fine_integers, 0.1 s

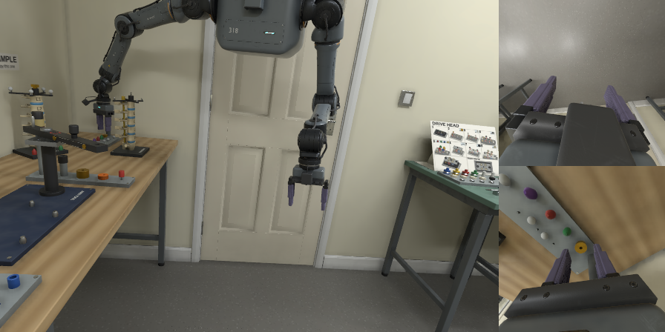R -47 -787 883, 0 0 -100, -15 -99 0, 44. L 272 300 841, 0 11 -99, -5 -99 -11, 94. Base. Camera 1177 339 1213, -92 -25 -29, -29 95 11
-4652,-78681,88261,-31299,2392,-40,4394,27207,30019,84115,-30353,783,-8,9400,0,0,0

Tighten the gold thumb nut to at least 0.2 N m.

-4613,-78505,86314,-31304,2395,-33,4394,27200,30115,84134,-30345,781,-6,9400,7,6,0
